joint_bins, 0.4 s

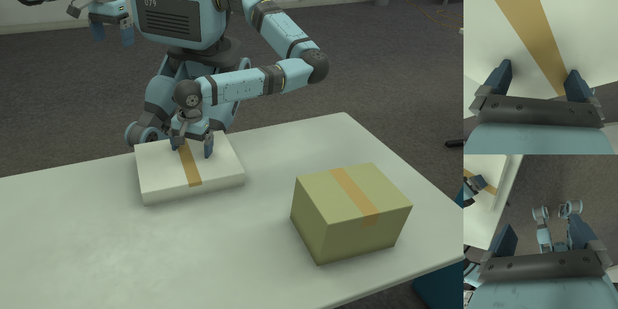R joints 95 3 -77 85 -86 103 -97, 534 95 325, 0 0 -100, 0 -100 0, 94. L joints 59 55 -66 100 72 -90 46, 588 367 62, 1 0 -100, 8 -100 0, 94. Torso joints 190. Camera 1268 813 655, -72 -34 -61, -43 90 1

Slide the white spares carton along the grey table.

128 129 128 129 128 128 129 255 132 130 131 133 131 122 130 255 128
